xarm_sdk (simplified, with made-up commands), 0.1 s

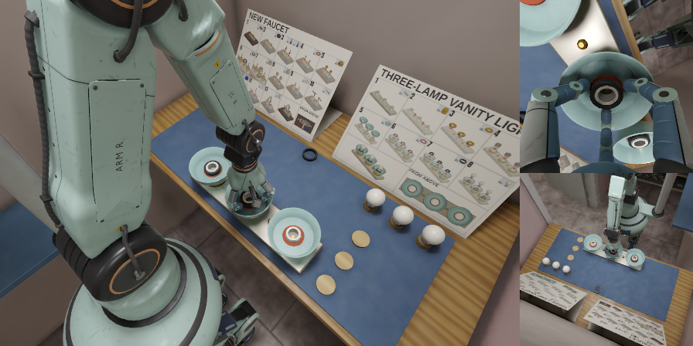R 270 17 97, -1 0 -100, -51 86 1, 56, tips 0 -36 146, 31 18 146, -31 18 146. Base. Camera 41 -279 743, 39 42 -82, 69 -72 -4
arm.set_servo_cartesian([269.7, 16.8, 97.3, 179.6, -0.4, -149.5])
arm.set_gripper_position(335)
arm.move_thumb(0.0, -36.0, 146.2)
arm.move_index(30.9, 18.3, 146.1)
arm.move_middle(-31.3, 17.8, 146.3)
base.move(0.0, 0.0, 0.0)

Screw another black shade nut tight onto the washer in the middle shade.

arm.set_servo_cartesian([269.6, 16.6, 97.1, 179.6, 0.1, -119.5])
arm.set_gripper_position(333)
arm.move_thumb(0.0, -35.7, 146.1)
arm.move_index(31.0, 18.5, 146.0)
arm.move_middle(-31.4, 17.9, 146.3)
base.move(-0.1, 0.0, 0.0)
